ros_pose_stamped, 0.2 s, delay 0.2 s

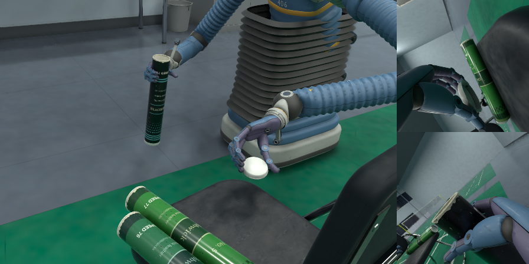R 691 -10 499, 17 98 1, 98 -17 4, 61, tips 10 6 145, 22 84 141, 7 80 142, -10 85 138. L 785 669 519, 47 81 -35, -88 47 -10, 75, tips 16 -2 143, 27 -89 144, 6 -95 142, -10 -95 138. Camera 1384 1251 1080, -49 -71 -50, -84 53 7
right_pose: {position: {x: 0.6909, y: -0.0096, z: 0.4987}, orientation: {x: -0.529, y: -0.464, z: -0.554, w: 0.445}}
right_gripper: {position: 0.0605}
right_thumb: {thumb_x: 0.0096, thumb_y: 0.0062, thumb_z: 0.1451}
right_index: {index_x: 0.0221, index_y: 0.0836, index_z: 0.1413}
right_middle: {middle_x: 0.0066, middle_y: 0.0799, middle_z: 0.1419}
right_ring: {ring_x: -0.0102, ring_y: 0.0852, ring_z: 0.1378}
left_pose: {position: {x: 0.7855, y: 0.6693, z: 0.5192}, orientation: {x: -0.447, y: 0.688, z: 0.257, w: 0.510}}
left_gripper: {position: 0.0747}
left_thumb: {thumb_x: 0.0164, thumb_y: -0.0023, thumb_z: 0.1431}
left_index: {index_x: 0.0270, index_y: -0.0890, index_z: 0.1439}
left_middle: {middle_x: 0.0060, middle_y: -0.0949, middle_z: 0.1418}
left_ring: {ring_x: -0.0103, ring_y: -0.0955, ring_z: 0.1376}

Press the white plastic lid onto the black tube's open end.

right_pose: {position: {x: 0.6908, y: -0.0094, z: 0.4985}, orientation: {x: -0.528, y: -0.464, z: -0.554, w: 0.446}}
right_gripper: {position: 0.0454}
right_thumb: {thumb_x: 0.0115, thumb_y: 0.0243, thumb_z: 0.1464}
right_index: {index_x: 0.0212, index_y: 0.0664, index_z: 0.1393}
right_middle: {middle_x: 0.0066, middle_y: 0.0758, middle_z: 0.1405}
right_ring: {ring_x: -0.0104, ring_y: 0.0811, ring_z: 0.1372}
left_pose: {position: {x: 0.7727, y: 0.5784, z: 0.5508}, orientation: {x: -0.545, y: 0.751, z: 0.168, w: 0.332}}
left_gripper: {position: 0.0599}
left_thumb: {thumb_x: 0.0169, thumb_y: -0.0062, thumb_z: 0.1434}
left_index: {index_x: 0.0266, index_y: -0.0809, index_z: 0.1436}
left_middle: {middle_x: 0.0062, middle_y: -0.0948, middle_z: 0.1416}
left_ring: {ring_x: -0.0103, ring_y: -0.0957, ring_z: 0.1376}
